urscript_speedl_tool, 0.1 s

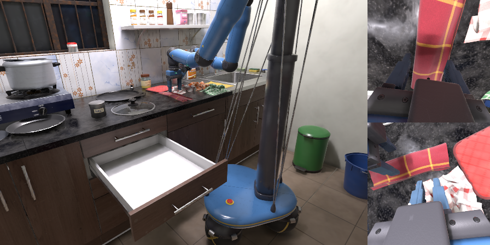R -38 271 1543, -52 75 -40, -54 7 84, 19. L -70 322 1401, 0 100 1, 81 0 59, 65. Base. Camera 1182, -1 37 93, 100 4 0

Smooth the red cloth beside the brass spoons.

speedl(in_tool([-0.011, -0.018, -0.027, 0.18, 0.09, -0.55]), a=5) # right
rq_move(205) # right
speedl(in_tool([0.041, -0.016, 0.036, 0.00, -0.06, 0.00]), a=5) # left
rq_move(79) # left
set_base([0.000, 0.000, 0.00])
